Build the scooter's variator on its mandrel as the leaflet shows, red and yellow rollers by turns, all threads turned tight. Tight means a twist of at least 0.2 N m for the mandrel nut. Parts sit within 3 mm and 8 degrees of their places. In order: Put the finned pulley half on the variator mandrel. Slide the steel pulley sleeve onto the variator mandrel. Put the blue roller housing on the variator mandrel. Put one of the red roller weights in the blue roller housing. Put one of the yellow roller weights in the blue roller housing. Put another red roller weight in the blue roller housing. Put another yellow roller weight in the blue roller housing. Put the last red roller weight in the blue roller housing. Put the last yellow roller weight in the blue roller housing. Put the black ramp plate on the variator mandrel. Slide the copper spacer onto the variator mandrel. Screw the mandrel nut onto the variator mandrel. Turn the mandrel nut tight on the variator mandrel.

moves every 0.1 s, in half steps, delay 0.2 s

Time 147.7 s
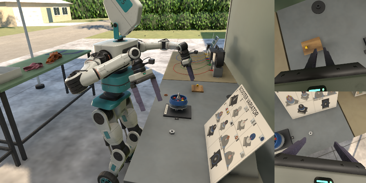C523 R513611463532591472433501426126e425575457 L604631606533594488461502408028e555575682

L542524557497492493500
L532532535498496496500
L519532518
L508526506
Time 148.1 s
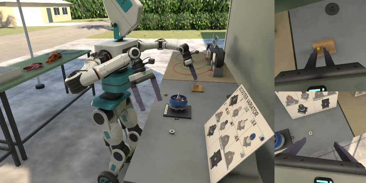C523 R513610463532591472433500426126e425575457 L614636621539591487467500406028e547576693

L503514499
hold
hold
hold
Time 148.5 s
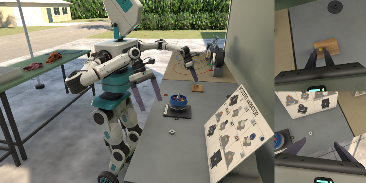C523 R513611463531591472433500426126e425575457 L616640622540591486467500406028e547577693

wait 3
L504518498
L507534497
L507536497
L506528499e501502498
L504520498498500499500e500500500
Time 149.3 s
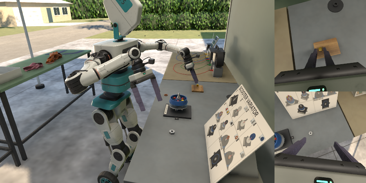C523 R513611463532591472433500426126e425575457 L616644622539591486467500406028e547578693

L504514498498500499472e500502500
Le500502500
hold
hold
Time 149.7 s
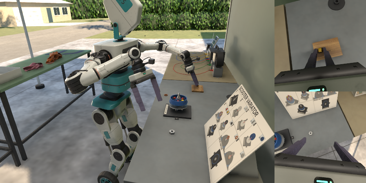C523 R513611463531591472433500426126e425575457 L617649621540591486467500406028e548579692

hold
hold
L500476500501496503500
L495448497499494504500
L484428480499492509500
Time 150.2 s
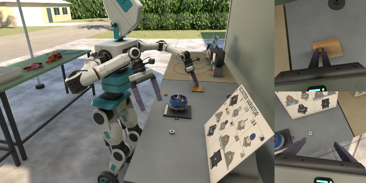C523 R513611463531591472433500426126e425575457 L617649621540591486467500406013e548579692

L472424462499488512500
L458438436499488512500
L446458419499488512500e539488444
L441468412499486512500
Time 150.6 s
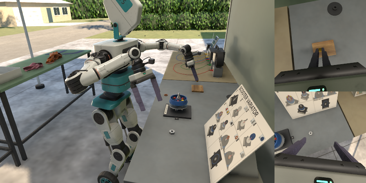C523 R513610463531591472433500426126e425575457 L614635617535593487474497404013e550576689

L441472412499486512500
L440474410499486512500
L440474410499486512500
L440472410499488512500
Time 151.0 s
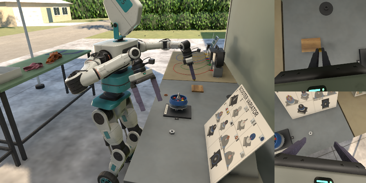C523 R513611463531591472433500426126e426575457 L602627599529595490484495401013e559574676

L439474411499488512500
L441474412501486510500e519480407
L442472411501486510500e510476401
L440472410499488512500e504474404
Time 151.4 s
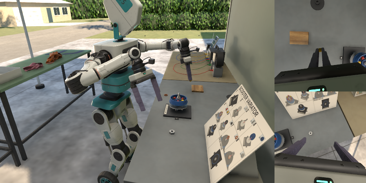C523 R513610463531591472433500426126e426575457 L589621579521597493494494400013e565572657

L439472411499488512500e496460408
L439472411501486510500e489462408
L440472410501486510500e482468401
L440474410501486510500e474462406
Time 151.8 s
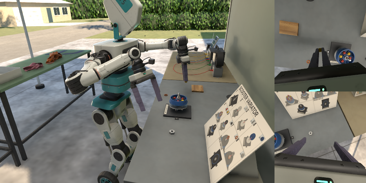C523 R513611463531591472433500426126e426576457 L576615560514599496505495400013e567565636

L441474412501486510500e465460407
L441472412501488510500
L443476416502488508500
L451492426500490507500
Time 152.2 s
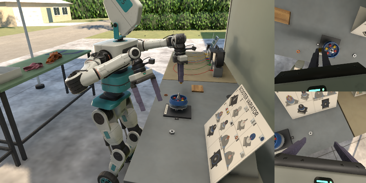C523 R513611463531591472433500426126e426576457 L563609540506600499517498401013e561557614

L462514441499492504500
L478540464
L491560484
L499566497
